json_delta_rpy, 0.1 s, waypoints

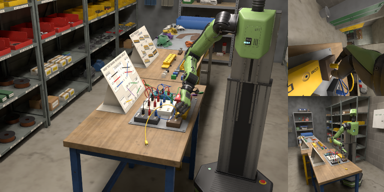R 363 -318 860, 38 -49 -78, 82 58 3, 12, tips 15 28 124, 15 68 126, 6 43 71, -10 41 62. Base. Camera 1945 169 1676, -84 -36 -40, -40 92 1

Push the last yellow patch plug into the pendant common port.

{"arm": {"position": {"x": 0.7, "y": -0.4, "z": -1.0}, "grip": 0.12, "thumb": {"thumb_x": -0.2, "thumb_y": -0.4, "thumb_z": 0.1}, "index": {"index_x": 0.0, "index_y": -1.4, "index_z": 0.2}, "middle": {"middle_x": 0.5, "middle_y": 0.5, "middle_z": 2.7}, "ring": {"ring_x": 0.0, "ring_y": -0.7, "ring_z": 3.1}}, "base": {"forward": -0.6, "left": 0.0, "turn_left": 0.0}}
